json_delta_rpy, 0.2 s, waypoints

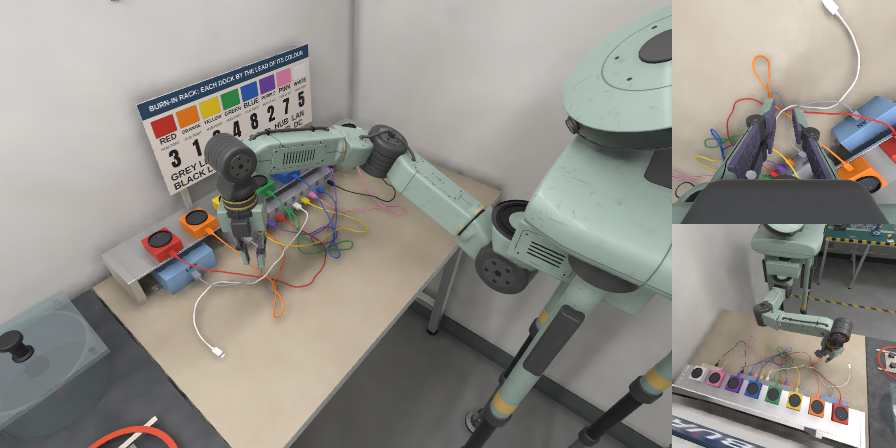R 650 339 989, 0 0 -100, 73 69 -1, 22. Base. Camera 150 638 1582, 49 -56 -67, -76 -66 -1

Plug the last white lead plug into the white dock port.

{"arm": {"position": {"x": -12.1, "y": 29.2, "z": 0.0}, "rotation": {"roll": 0.3, "pitch": -0.4, "yaw": 9.0}}, "base": {"forward": 0.1, "left": 0.3, "turn_left": 0.0}}
